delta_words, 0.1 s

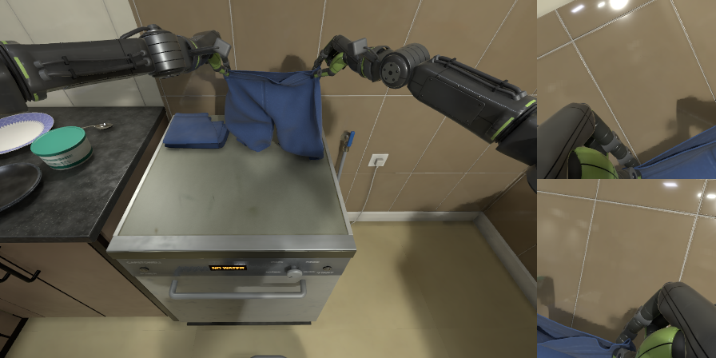R 124 250 626, -56 71 43, -6 -56 83, 0, tips 14 38 123, 17 52 124, 7 45 63, -10 43 56, -22 42 51. L -108 245 628, 28 80 53, -7 56 -82, 0, tips 15 -38 125, 17 -50 125, 6 -45 63, -10 -43 56, -22 -42 51. Base. Head 0 46. Camera 530, 0 72 69, 100 0 0

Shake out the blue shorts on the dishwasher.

R left 3 down 19 near 23 tipnear 2t506536481i507468480m500500500r500500500l500500500 L left 6 down 20 near 23 tipnear 2t506459477i508537476m500500500r500500500l501501501 B500500500
